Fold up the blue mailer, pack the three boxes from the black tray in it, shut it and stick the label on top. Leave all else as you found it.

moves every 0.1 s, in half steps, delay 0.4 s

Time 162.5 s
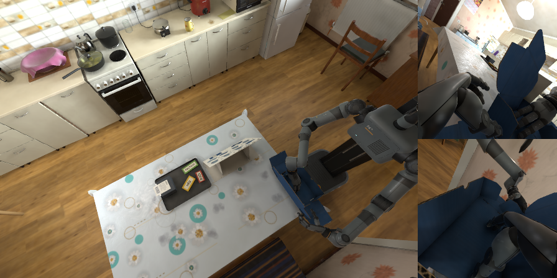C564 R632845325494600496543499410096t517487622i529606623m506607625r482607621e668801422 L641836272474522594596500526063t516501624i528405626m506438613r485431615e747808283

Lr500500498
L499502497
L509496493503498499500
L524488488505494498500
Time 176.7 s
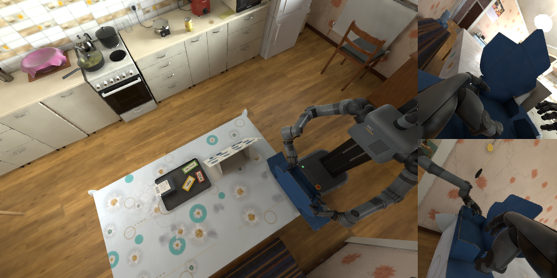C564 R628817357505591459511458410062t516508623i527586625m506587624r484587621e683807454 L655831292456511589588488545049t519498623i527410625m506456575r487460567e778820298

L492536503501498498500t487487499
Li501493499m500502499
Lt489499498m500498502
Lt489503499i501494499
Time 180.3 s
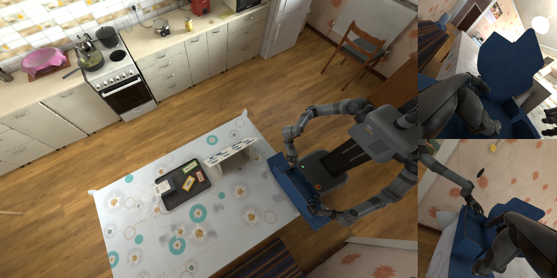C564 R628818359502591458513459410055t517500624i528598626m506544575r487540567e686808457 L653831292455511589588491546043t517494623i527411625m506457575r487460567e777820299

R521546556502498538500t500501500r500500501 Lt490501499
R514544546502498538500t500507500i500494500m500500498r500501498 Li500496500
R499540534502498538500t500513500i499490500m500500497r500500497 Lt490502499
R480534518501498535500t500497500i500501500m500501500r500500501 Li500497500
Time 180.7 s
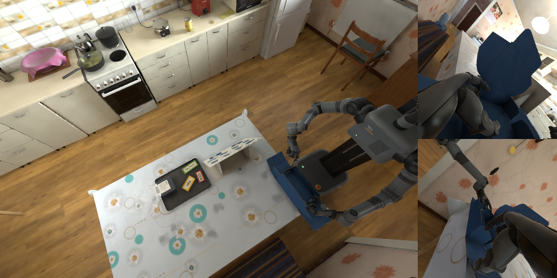C564 R633826370480589459524464410045t517506624i528590625m506544575r487540566e703810467 L653830292455511589588491546044t516494622i528409624m506457575r487460567e777821299

R465530507503498536500t500493500i501503500r500500502 Lt491503499
R459528501503498536500i501505500m500500502 Li500498500
R456526497502500538500
R454524496502500538500 Lt492503499
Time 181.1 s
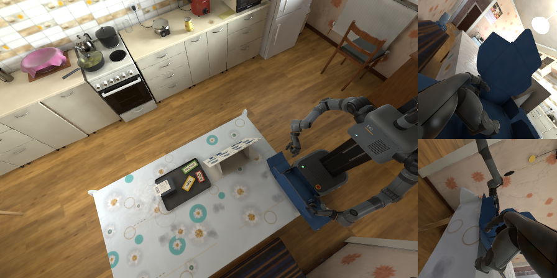C564 R636836383453579460535475410035t517512624i527584625m506543573r487541565e719809474 L653830292455511589588491546044t516493623i528408625m506457575r487460567e777821299

R456524497502498538500
R458524498501498535500 Lt492504499
R462522498501500530500
R474516496502500522500
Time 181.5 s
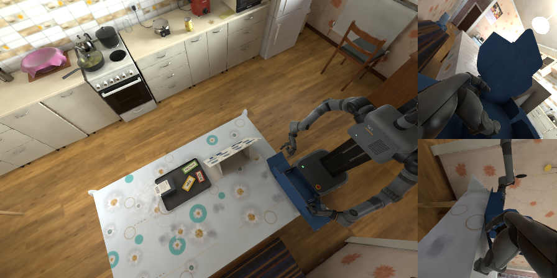C564 R627841384434563460542487410044t517505624i527587626m506544575r487541567e721810472 L653830292455510589588490546044t516494623i527410625m506457575r487460567e777821299

R479512498501500513500i500501500 Lt492503499
L497526497i500497499
Ri500498500
R481512492 L498526495
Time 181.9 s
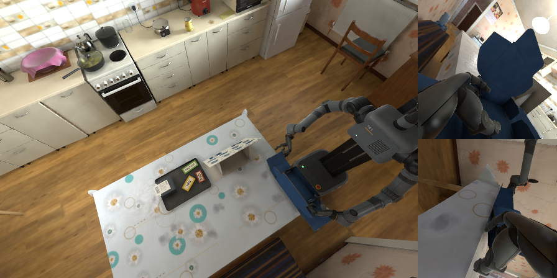C564 R619844384420544459545498411044t517505624i527587625m506544575r487541567e720812469 L653830292455511589588490546045t516495623i527411625m506457575r487460567e777821299

Ri500497500
R483508493i500497500
R484502491504504500500i500497501 L497524497t492502499
R484492487504504495500t500495500i500502501e493506491 L497522497
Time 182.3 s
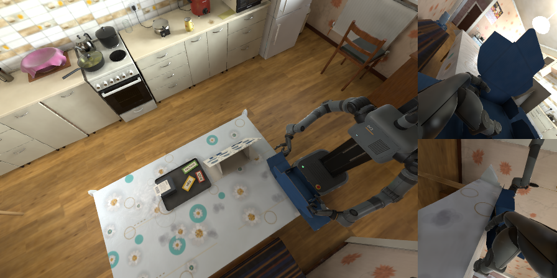C564 R618844384419540457547500412046t517505624i528590625m506544575r487541567e720812470 L653830293455510589588490546046t517496623i527411625m506457575r487460567e777820299

R482474486505502487500e479500494 L496522498
R487464484507498477500i501504500e461492501
R492458488510494470500t500495500i501505500e448486507 L501520498
R492456488512494466500t500495500i501506500 L501520498t492501499
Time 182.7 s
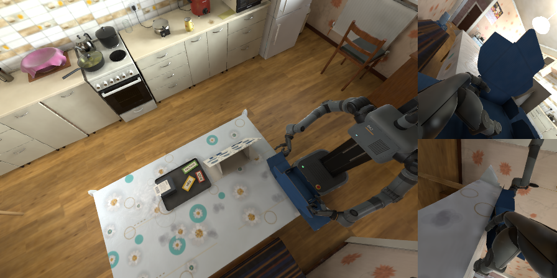C564 R619844384419540457547500412045t517505624i527589624m506544575r487541567e720812470 L653830292455510589588490546046t517496623i527411625m506457575r487460567e777821299

R493454480511494463500t500493500i501509500 Lt493500499
R499458471509496463500t500496500r500499499
R503462465508496464500t500494498i501511497
R506468459508494464500t500496499
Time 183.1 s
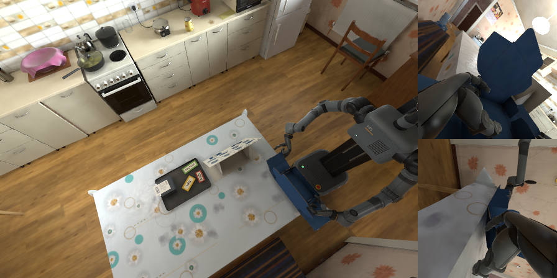C564 R617837381428554457550498413052t517499624i528593625m506544575r487541567e712811470 L653830292455510589588490546047t516497623i527411625m506457575r487460567e777821299

R508472454507494466500t500495499i501511496
R512478449508496471500i501509496
R515484448507496477500r500500501
R516488450509496482500i500499500
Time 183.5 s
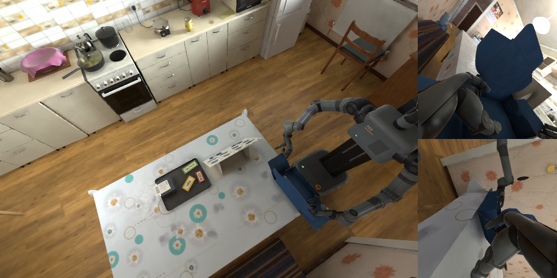C564 R617829377443572460551492414062t517492624i528599626m506544575r487540567e698807468 L653830292455510589588490546046t517496623i527411625m506457575r487460567e777821299

R517486453510498485500i499496502r500501501
R515482457512498487500
R511478461510500491500
R511476463512500492500i500498501 Li500497500
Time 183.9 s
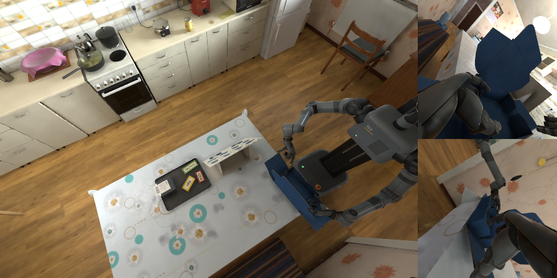C564 R620824368462585463551486415073t517487622i529610622m506544575r487540566e686804462 L652830293455510589588490546045t517495623i527410625m506457575r487460567e777821299

R512476464511502494500 Lt493502499m500499500
R508480469510502496500 L502520494
R506488479508502497500
R503494486505500498500 Lm500500501
